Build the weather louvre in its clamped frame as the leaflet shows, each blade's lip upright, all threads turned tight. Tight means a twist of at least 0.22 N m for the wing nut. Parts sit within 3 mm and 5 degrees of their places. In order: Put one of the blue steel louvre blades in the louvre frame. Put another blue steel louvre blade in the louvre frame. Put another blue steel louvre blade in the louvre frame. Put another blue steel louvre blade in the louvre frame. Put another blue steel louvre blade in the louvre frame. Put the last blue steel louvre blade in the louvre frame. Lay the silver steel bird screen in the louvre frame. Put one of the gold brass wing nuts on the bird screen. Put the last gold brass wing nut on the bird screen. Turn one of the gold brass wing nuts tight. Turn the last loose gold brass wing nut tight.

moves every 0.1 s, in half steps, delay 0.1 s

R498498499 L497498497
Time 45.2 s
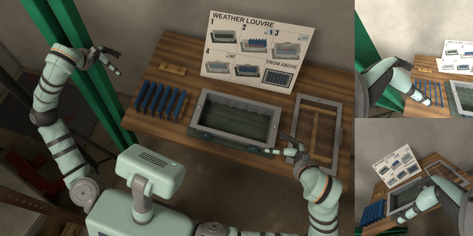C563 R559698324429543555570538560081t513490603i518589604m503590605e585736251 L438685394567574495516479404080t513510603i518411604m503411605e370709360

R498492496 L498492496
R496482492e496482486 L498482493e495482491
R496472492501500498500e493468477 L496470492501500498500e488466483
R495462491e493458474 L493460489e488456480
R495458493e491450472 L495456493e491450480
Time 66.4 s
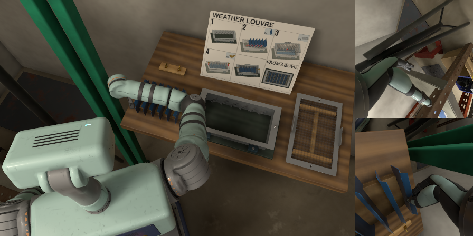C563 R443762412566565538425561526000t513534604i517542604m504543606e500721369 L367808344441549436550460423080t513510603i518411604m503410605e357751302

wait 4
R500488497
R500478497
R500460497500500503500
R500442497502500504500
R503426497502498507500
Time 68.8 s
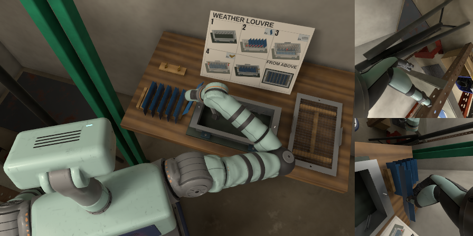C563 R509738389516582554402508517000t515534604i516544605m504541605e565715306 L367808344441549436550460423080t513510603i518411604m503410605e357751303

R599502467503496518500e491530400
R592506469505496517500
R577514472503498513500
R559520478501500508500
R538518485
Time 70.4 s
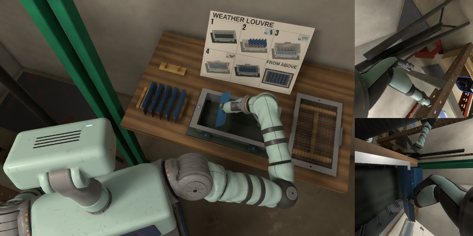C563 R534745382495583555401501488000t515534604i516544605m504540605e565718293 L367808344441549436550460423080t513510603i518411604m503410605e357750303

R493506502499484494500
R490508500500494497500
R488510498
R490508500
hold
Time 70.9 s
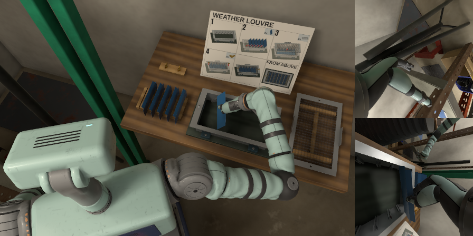C563 R532748383492584554403505477000t515534604i516544605m504540605e565718296 L367808344441549436550460423080t513510603i518411604m503410605e357751303

R497498497
hold
hold
R498496496500510500500
R495496493500520500500
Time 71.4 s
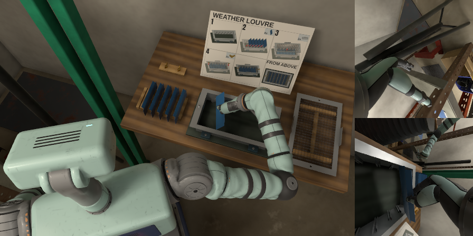C563 R532748383494584554402505480000t515534604i516544605m504540605e565718295 L367808344441549436550460423080t513510603i518411604m503410605e357751303

R493496492501524498500
R493498492501524498500
R493500492500520500500
R494500495500516500500
R493502497
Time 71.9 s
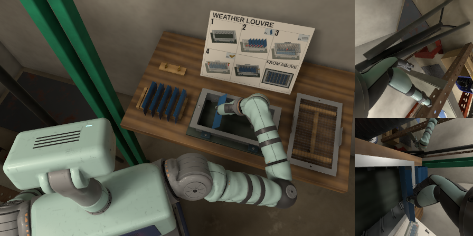C563 R531749381505584554400506501000t515534604i516544605m504540605e563720290 L367808344441549436550460423080t513510603i518411604m503410605e357750303

R493506499
R489510501
R486512502
R486516502
R482522503
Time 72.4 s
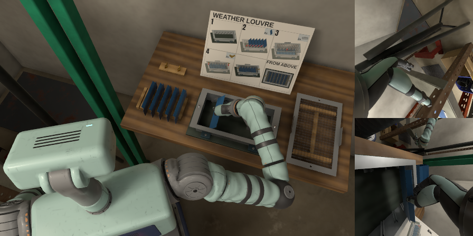C563 R528753382506584554400506501000t515534604i516544605m504540605e562723291 L367808344441549436550460423080t513510603i518411604m503410605e357750303

R479524504e487526507
R479524504
R482520503
R485516503
R487512500
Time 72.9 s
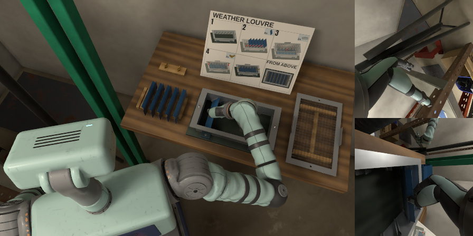C563 R523760384506584554400506501000t515534604i516544605m504540605e559729293 L367808344441549436550460423080t513510603i518411604m503410605e357751303

R491508498
hold
R498498499
hold
hold
Rt503522490i500486494m500492496
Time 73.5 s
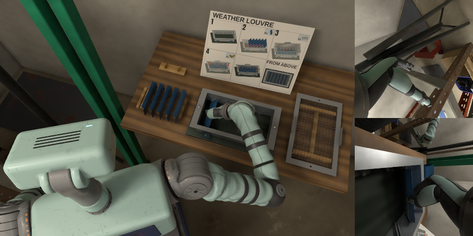C563 R522762384506584554400506501000t515534604i516544605m504540605e558730293 L367808344441549436550460423080t513510603i518411604m503410605e357751303

Rt501508497i500495498m500497498
Rt500499500i500501500m500501500
Rt500499500i500501500
Rt500499500i500502500m500502500
Rt500498500i500502500m500502500
Rt499495500i500506500m500507500
Rt498488500i500511500m500511500
Rt498487500i501512500m500515500
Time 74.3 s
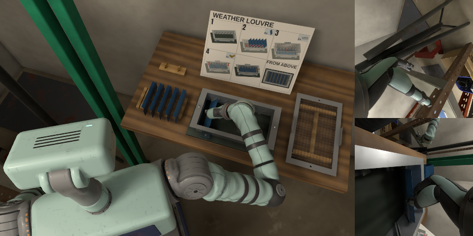C563 R522762384506584554400506501010t515527604i516551605m504548605e558730293 L367808344441549436550460423080t513510603i518411604m503410605e357751303

Rt498491500i501509500m500512500
Rt499496500
hold
hold
hold
hold
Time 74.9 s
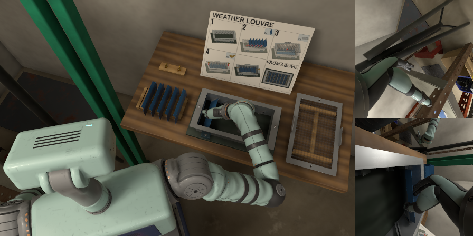C563 R522762384506584554400506501029t513518604i517560605m504560605e558730293 L367808344441549436550460423080t513510603i518411604m503410605e357751303

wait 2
R497490497
R497480497
R493464499
R482450503
R467442509500502497500
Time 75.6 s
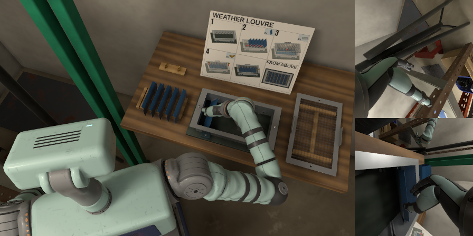C563 R520755385506584554400506501029t513518604i517560605m504560605e561726295 L367808344441549436550460423080t513510603i518411604m503410605e357751303

R449442515499504494500
R427458523499506489500e508478570
R411476528498508483500e497480596
R404488530499510479500e487478615
R401494530499512476500e467486630
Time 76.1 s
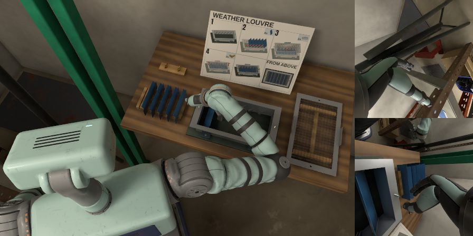C563 R500746392521583552402520508029t513518604i517560605m504560605e562718318 L367808344441549436550460423080t513510603i518411604m503410605e357751303

R398496531497512475500e443498637
R397496532497512475500e419506635
R397496532497512475500e400510627
R398496531499512476500e387508614
R398496531499512476500e378504600
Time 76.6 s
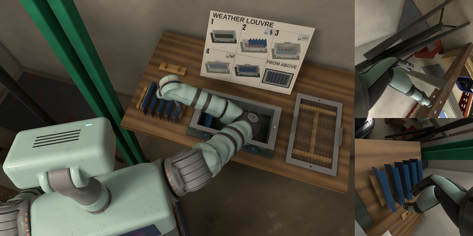C563 R474747402547576545412544519029t513518604i517560605m504560605e538719354 L367808344441549436550460423080t513510603i518411604m503410605e357751303

R401498530499512476500e372496582
R410506525499510479500e384496558
R424516521500508484500e401502536
R441528516499504489500e425512517
R457534512499502494500
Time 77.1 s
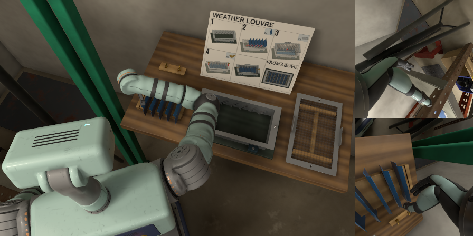C563 R451750409565565539424560526029t513518604i517560605m504560605e509719369 L367808344441549436550460423080t513510603i518411604m503410605e357751303

R472530506500502497500
R485520503
R492508501
R498500499
hold
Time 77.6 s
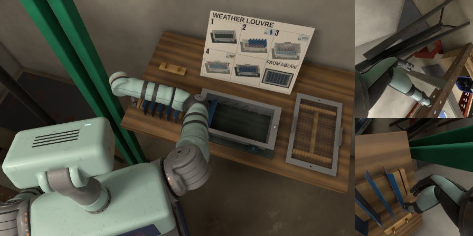C563 R447756411566564538426561526029t513518604i517560605m504560605e503721369 L367808344441549436550460423080t513510603i518411604m503410605e357751303

hold
R507508495t500504500i500498500m500498500
R513516493500500503500t500506500i500495500m500496500
R518518491m500496500
R518518494t500505500i501495500m500496500
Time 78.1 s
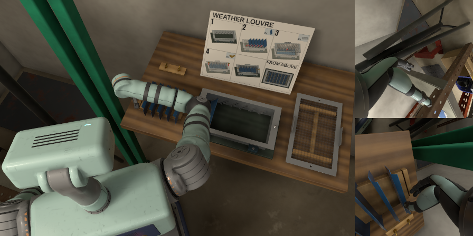C563 R449759410565565538425560526021t513523605i517556605m504556605e506723367 L367808344441549436550460423080t513510603i518411604m503410605e357751303

R512514494t500504500i501495500m500496500
R507508495t500504500i500495500m500496500
Rt500504500i500495500m500496500
Rt500504500i500495500m500496500
Rt500504500i500495500m500496500
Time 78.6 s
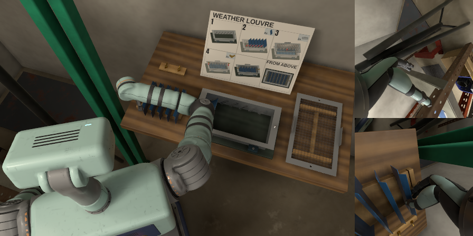C563 R451762409565565538425560526009t513529605i518549605m504551605e508724366 L367808344441549436550460423080t513510603i518411604m503410605e357751303

Rt499505500i500495500m500495500
Rt499505500i500494500m500495500
Rt499500500m500495500
Rm500495500
Rt501513495i499492496m500498498
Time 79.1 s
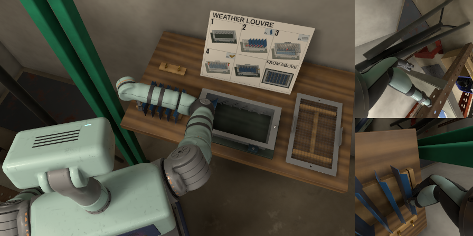C563 R451761409565565538425560526000t512530605i518543606m504544605e508724366 L367808344441549436550460423080t513510603i518411604m503410605e357751303

Rt503525489i498486493m500495496
Rt505533482i498481489m500493494
Rt504531483
hold
R500496497t506529484m501492496
Ri498480489
hold
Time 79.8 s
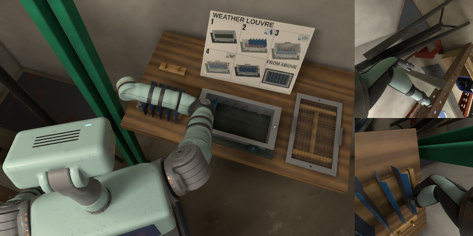C563 R451761409565565538425560526000t513534604i518542605m504544604e508724366 L367808344441549436550460423080t513510603i518411604m503410605e357751303

hold
hold
Rt506529484
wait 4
R500490497
R500478497
R500458497
R501440498500500503500
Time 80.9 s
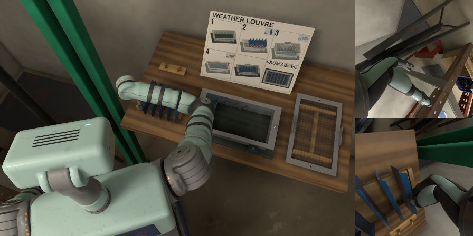C563 R451757409565565538424560526000t513534604i518542605m504544604e508722367 L367808344441549436550460423080t513510603i518411604m503410605e357751303

R503424497502498507500
R507416495502496510500
R528428487503498513500
R553448479503496515500
R579472472503496518500e595506459
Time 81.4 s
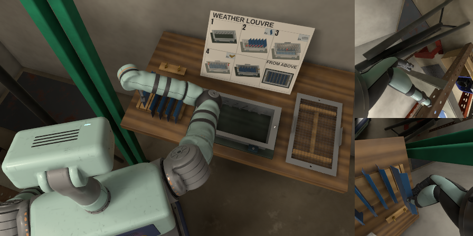C563 R457739407556571542417551525000t513534604i518542605m504544604e519714368 L367808344441549436550460423080t513510603i518411604m503410605e357751303

R599490467505496519500e612516434
R606496465505496519500e619512416
R607498463504496521500e614504400
R604500463504496521500e609498385
R603498462505494519500e596492372
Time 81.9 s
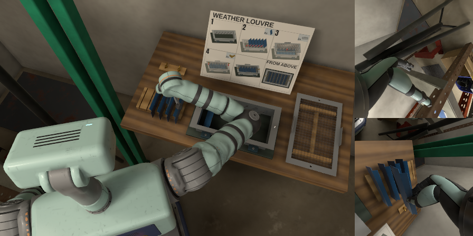C563 R485738398538579547408531523000t513534604i518542605m504544604e551716343 L367808344441549436550460423080t513510603i518411604m503410605e357751303

R603498462505494517500e576500364
R601498464505496517500e551514364
R603498465505496519500e527528365
R606498465505496519500e509534371
R606498465506496518500e496530387
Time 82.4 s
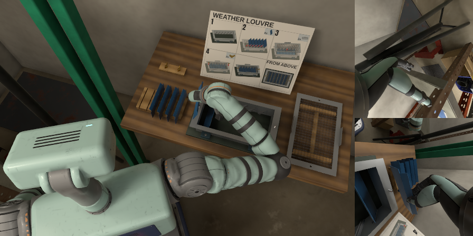C563 R516737387518582554402510518000t513534604i518542605m504544604e563721305 L367808344441549436550460423080t513510603i518411604m503410605e357750303

R604500463506496518500e488526403
R599502464503496518500e485520423
R592506466502496517500e486514445
R577514472503498513500
R559522478502500507500
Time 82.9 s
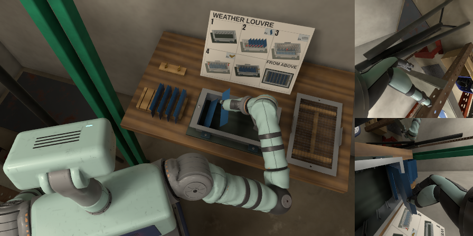C563 R539739379504581558401495514000t513534604i518542605m504544604e560726285 L367808344441549436550460423080t513510603i518411604m503410605e357750303

R537518486499500504500
R520512491
R509506495500500500500
hold
hold
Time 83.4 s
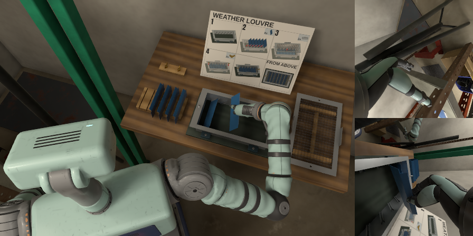C563 R545743377502582558401493514000t513534604i518542605m504544604e558727283 L367808344441549436550460423080t513510603i518411604m503410605e357751303

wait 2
R494504501500492503500
R491512505501486506500
R491512505
R489510501
R487508500
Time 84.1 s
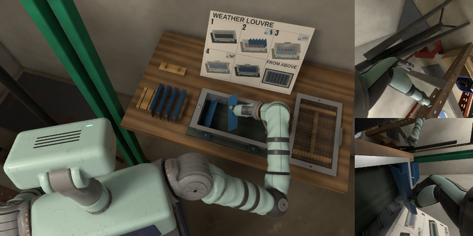C563 R543746379497581558401490508000t513534604i518542605m504544604e558729285 L367808344441549436550460423080t513510603i518411604m503410605e357751303

R490508500
hold
hold
R498496499
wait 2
R497496495500510500500
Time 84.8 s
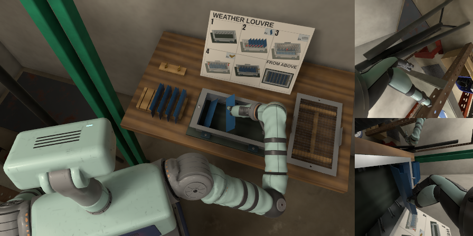C563 R542748379497581558401490508000t513534604i518542605m504544604e557730285 L367808344441549436550460423080t513510603i518411604m503410605e357751303

R496498492500520500500
R495498491500522500500
R492498491502522501500
R492500494502520501500
R493502497500516500500
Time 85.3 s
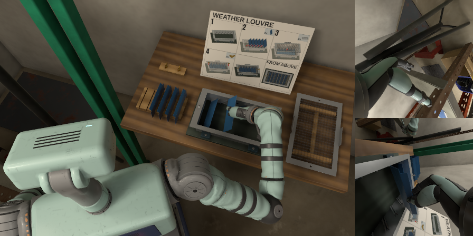C563 R541748378507581558404490526000t513534604i518542605m504544604e553733279 L367808344441549436550460423080t513510603i518411604m503410605e357751303

R493504497
R491506498
R489508501
R487512503
R485516503
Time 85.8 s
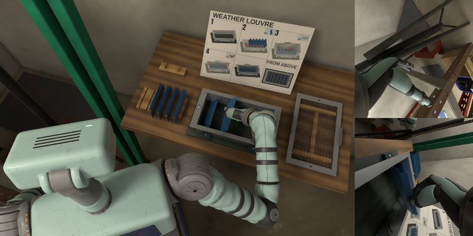C563 R539751378510582557405490531000t513534604i518542605m504544604e551735279 L367808344441549436550460423080t513510603i518411604m503410605e357751303

R482522503
R480524502
R479524504e478524505
R482520503
R483518502
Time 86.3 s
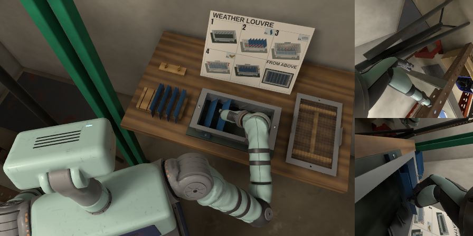C563 R534758380510582557405490531000t513534604i518542605m504544604e546741280 L367808344441549436550460423080t513510603i518411604m503410605e357750303

R489512501
R492508501
hold
hold
R498496496
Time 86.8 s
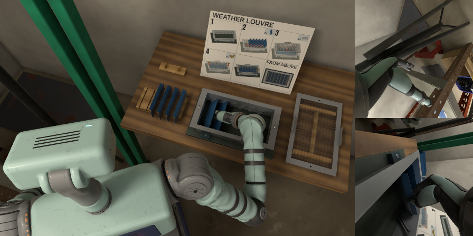C563 R532762381510582557405490531000t513534604i518542605m504544604e545742281 L367808344441549436550460423080t513510603i518411604m503410605e357750303

hold
Rt505522489i498484492m500494497
Rt501508497i499495498m500498499
Rt500499500i500501500m500501500
Rt500499500i500501500m500501500
Rt500499500i500502500m500502500
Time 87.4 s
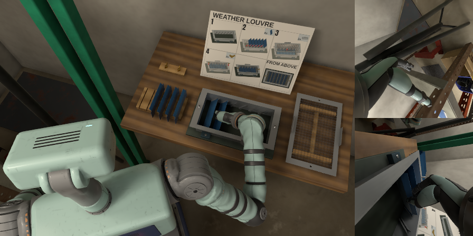C563 R532762380510582557405490531001t513532604i518545606m504546605e545742281 L367808344441549436550460423080t513510603i518411604m503410605e357750303

Rt500498500i500502500m500502500
Rt500495500i500507500m500506500
Rt500488500i500512500m500512501
Rt500488500i500513500m500512501
hold
hold
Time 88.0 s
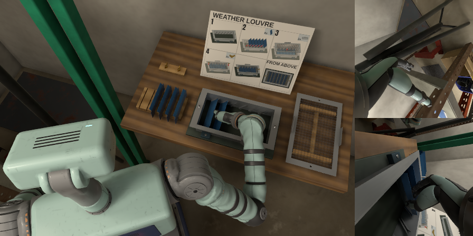C563 R532762380510582557405490531024t513521604i518557606m504557605e545742281 L367808344441549436550460423080t513510603i518411604m503410605e357750303

hold
Rm499501500
hold
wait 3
R498488499
R497478497
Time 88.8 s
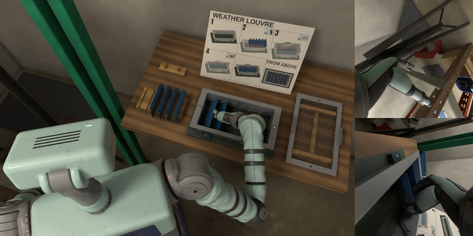C563 R532761381510582557405490531029t513518604i518560606m503560606e545742281 L367808344441549436550460423080t513510603i518411604m503410605e357750303

R490464500
R481448505
R462442513500502497500
R442444518499500492500e523486544
R421460524495500483500e523488567
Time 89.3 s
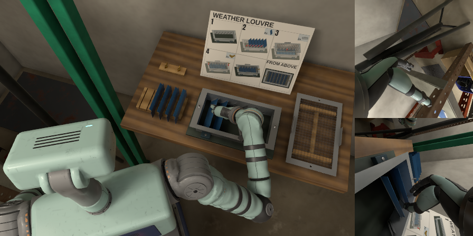C563 R526750383512582556405492532029t513518604i518560606m503560606e551737287 L367808344441549436550460423080t513510603i518411604m503410605e357751303

R408478531492500478500e520486590
R402488532490500474500e512484612
R400494532490500471500e500480631
R400496532490500471500e484478644
R398496531491500470500e462478649
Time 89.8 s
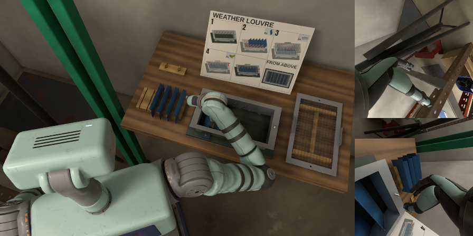C563 R501746392532581549407518531029t513518604i518560606m503560606e552732320 L367808344441549436550460423080t513510603i518411604m503410605e357750303

R398496531490500471500e436482646
R400496532490500471500e415484634
R400498532490500471500e399484622
R401498530491500472500e389484603
R409506527492500475500e396490575
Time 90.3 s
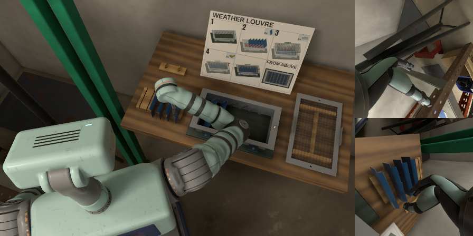C563 R474746401556572541417547529029t513518604i518560606m503560606e528728356 L367808344441549436550460423080t513510603i518411604m503410605e357751303

R423516522495500481500
R441528516496500486500
R456534510496498492500
R471530507
R482518503500500500500
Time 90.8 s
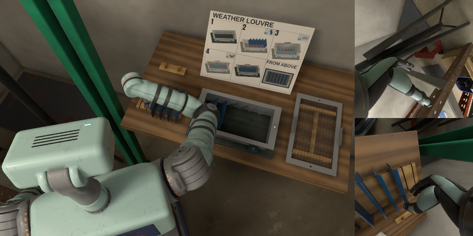C563 R457753407566564538426561526029t513518604i518560606m503560606e510728363 L367808344441549436550460423080t513510603i518411604m503410605e357751303

R493508499500500500500
hold
hold
hold
R507506495t500505500i500494500m500494500
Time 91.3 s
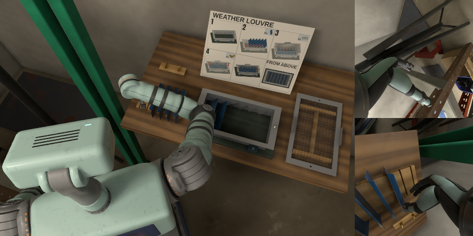C563 R456756408566564538426561526029t513518604i518560606m503560606e509729363 L367808344441549436550460423080t513510603i518411604m503410605e357751303

R513518493500498503500
R515520491i500494500m500494500
R516518493t500504500i500494499m500494499
R512512494t500503500i500494500m500494500
R507508495t500503500i500494500m500495500
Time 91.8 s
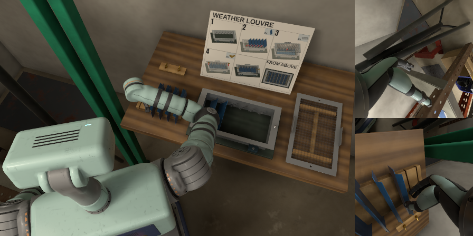C563 R459761406565565538425560526015t513524604i518552605m503552605e514731360 L367808344441549436550460423080t513510603i518411604m503410605e357751303

Rt500504500i500495500m500495500
Rt500504500i500494500m500494500
Rt500504500i500494500m500494500
Rt500504500
Rt500505500
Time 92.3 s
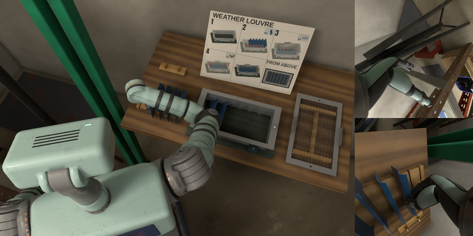C563 R459762406565565538425560526002t513529604i518544606m503544606e514732359 L367808344441549436550460423080t513510603i518411604m503410605e357751303

Rt500503500
Rt501511496i499491496m501495497
Rt502521490i498484492m501491495
Rt504529483i497479488m501488493
Rt504529484i497480489m501490494
Rm501490494
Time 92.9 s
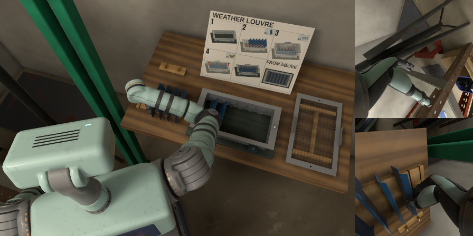C563 R460762406565565538425560526000t513532604i518541605m503541605e514732359 L367808344441549436550460423080t513510603i518411604m503410605e357751303

R500496497t504528485
Rt505528485
hold
Ri497481490
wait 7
R501490498
R501480498
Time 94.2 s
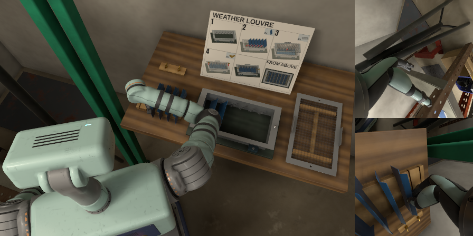C563 R460762406565565538425560526000t513532604i518540605m503541605e514731359 L367808344441549436550460423080t513510603i518411604m503410605e357751303

R500462497
R500446497500500503500
R501428496501500506500
R505418497502498507500e506470518
R520426491504498511500
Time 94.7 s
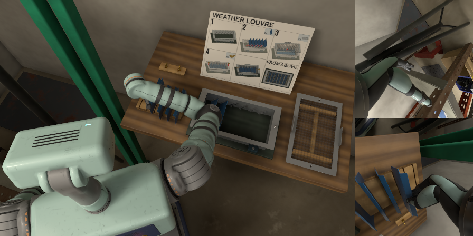C563 R460748406563567539422558526000t513532604i518540605m503541605e515725363 L367808344441549436550460423080t513510603i518411604m503410605e357751303

R538440485504498514500
R563464476503496515500
R584484470502496517500e589516441
R596494467503496518500e591524419
R597498465506496518500e589524405
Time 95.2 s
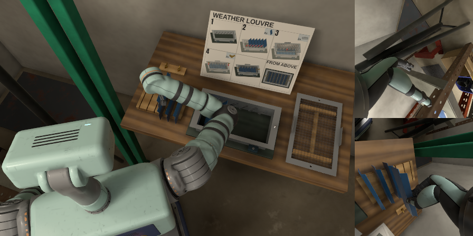C563 R475737401550575544414544524000t513532604i518540605m503541605e536725351 L367808344441549436550460423080t513510603i518411604m503410605e357750303

R597498465505496517500e580522395
R597498465505496517500e566524386
R596498467503496518500e549526382
R596498467503496518500e532528384
R597498465505496517500e518528389
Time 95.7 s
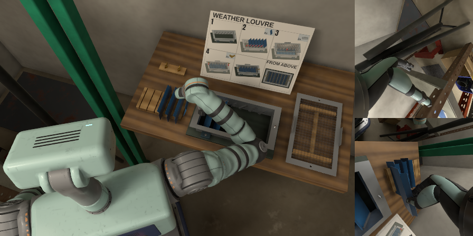C563 R502737392533580549406526521000t513532604i518540605m503541605e552732320 L367808344441549436550460423080t513510603i518411604m503410605e357750303

R597500465505496517500e506526397
R597500465505496517500e499520409
R597498465505496517500e496512422
R597498465503496518500e496506435
R597500465503498518500e499502448
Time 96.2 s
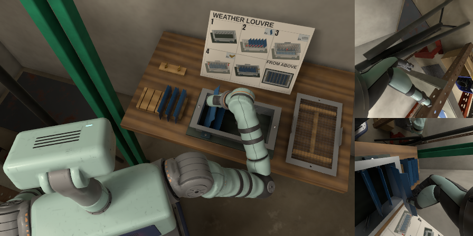C563 R531737382514582555402506517000t513532604i518540605m503541605e553737296 L367808344441549436550460423080t513510603i518411604m503410605e357750303

R593504467505498517500e500498459
R585508471504498514500e501494470
R569514476502498510500e499496479
R553520479501498506500e497500487
R535518485499500504500
